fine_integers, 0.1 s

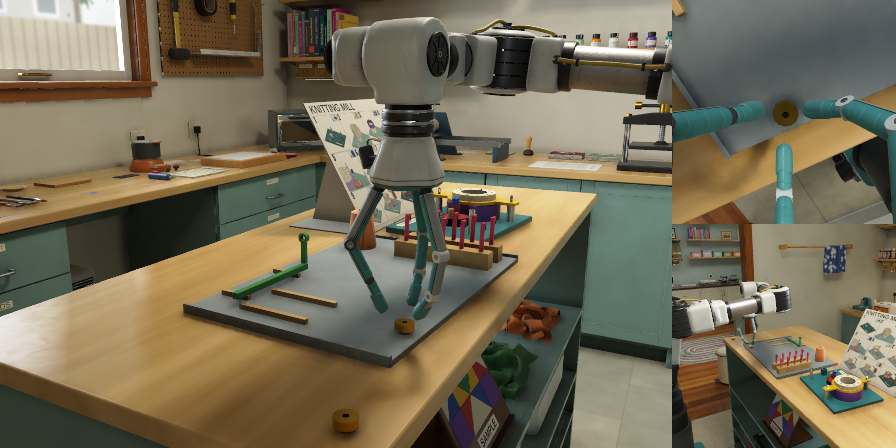R 483 99 46, 0 0 -100, -91 -42 0, 38, tips 0 -26 199, 22 13 199, -22 13 200. Camera 278 780 311, 39 -89 -23, -92 -40 -1
48251,9864,4618,26502,-16867,-3,3836,0,-2551,19913,2208,1253,19917,-2225,1314,19964

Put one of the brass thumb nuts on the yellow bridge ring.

48262,9817,4294,26497,-16865,-2,3847,0,-2547,19877,2243,1262,19925,-2149,1293,19902
